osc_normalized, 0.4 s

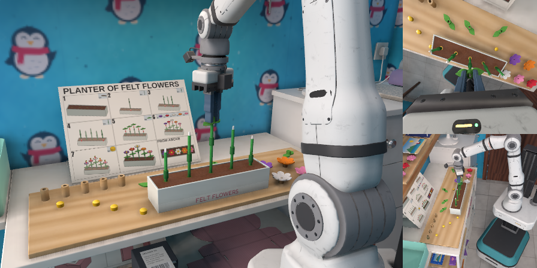R 221 -406 230, 1 0 -100, -65 -76 0, 15. Base. Camera 269 420 454, -2 -95 -31, -100 2 1

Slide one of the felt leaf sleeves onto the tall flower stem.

[0.000, 0.004, -0.049, 0.000, 0.000, 0.000, 0.73, 0.000, 0.000, 0.000]
